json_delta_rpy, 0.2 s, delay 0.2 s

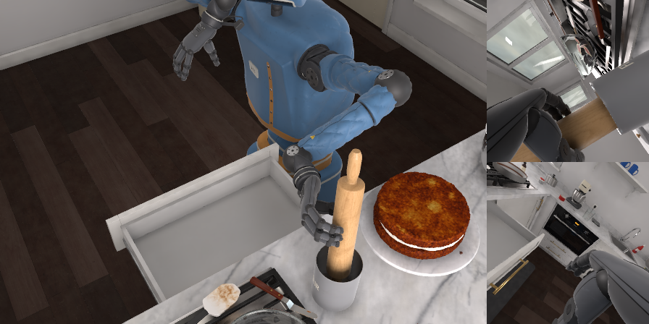R 423 27 365, 1 0 -100, 100 -1 1, 96, tips 17 -13 122, 29 106 123, 6 107 125, -18 107 121. L 442 722 365, -34 94 -9, -93 -35 -15, 53, tips 17 -9 124, 26 -79 125, 6 -79 125, -15 -79 121. Camera 961 1184 1291, -35 -59 -73, -85 53 -2

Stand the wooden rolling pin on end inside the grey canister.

{"left": {"grip": 0.72, "thumb": {"thumb_x": -0.1, "thumb_y": 8.3, "thumb_z": 0.0}, "index": {"index_x": 1.2, "index_y": -8.6, "index_z": 0.0}, "middle": {"middle_x": 0.0, "middle_y": -9.2, "middle_z": 0.0}, "ring": {"ring_x": -1.2, "ring_y": -8.8, "ring_z": 0.0}}}
